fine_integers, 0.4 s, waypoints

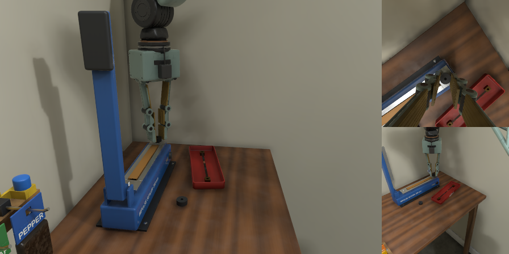R 905 -350 103, 0 0 -100, -69 -72 0, 25. Camera 692 451 400, 13 -94 -32, -99 -14 1
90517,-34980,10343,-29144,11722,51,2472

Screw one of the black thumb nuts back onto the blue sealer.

90538,-35049,10334,-24080,20223,5,1960
